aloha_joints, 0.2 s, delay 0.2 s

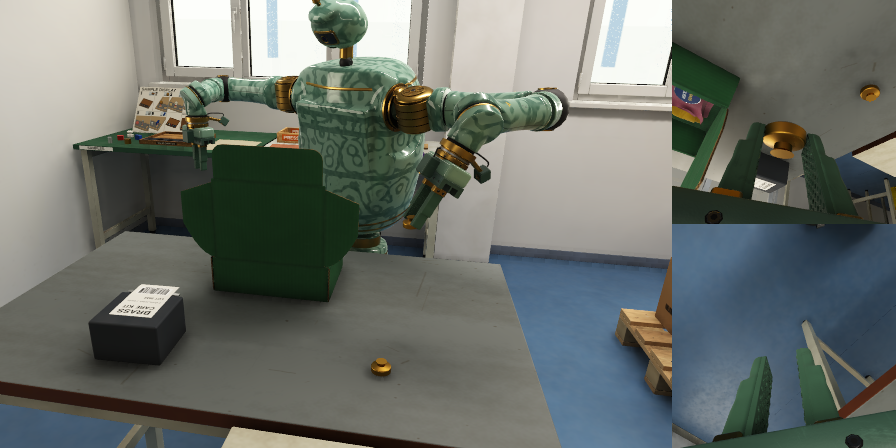R joints 94 86 -84 132 125 -109 82, 359 -362 932, 0 0 -100, 1 100 0, 22. L joints 79 104 -67 109 133 -77 -10, 414 490 995, 39 -29 -87, 57 82 -2, 32. Torso joints 266. Base. Camera 1139 993 1296, -67 -66 -34, -70 71 2
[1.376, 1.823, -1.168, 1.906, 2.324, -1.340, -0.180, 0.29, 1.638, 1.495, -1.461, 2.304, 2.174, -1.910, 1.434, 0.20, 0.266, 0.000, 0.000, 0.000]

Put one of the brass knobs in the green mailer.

[1.345, 1.888, -1.143, 2.179, 2.301, -1.292, -0.083, 0.20, 1.638, 1.494, -1.461, 2.303, 2.174, -1.911, 1.434, 0.20, 0.265, 0.000, 0.000, 0.000]
